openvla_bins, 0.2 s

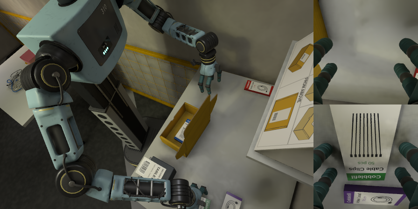R 164 393 720, 43 55 71, 35 -83 43, 79, tips 18 -48 131, 19 48 131, -19 48 131, -19 -48 131. L 260 -95 875, 27 68 68, 62 -66 42, 80, tips 19 48 131, 19 -48 131, -19 -47 131, -19 47 131. Base. Camera 854, -22 -52 -82

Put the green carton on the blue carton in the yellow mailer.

128 128 128 128 128 128 153 128 135 128 128 121 128 128 121 128 128 135 128 128 128 128 128 128 128 183 128 128 128 128 128 128 128 128 128 128 128 128 128 128 128
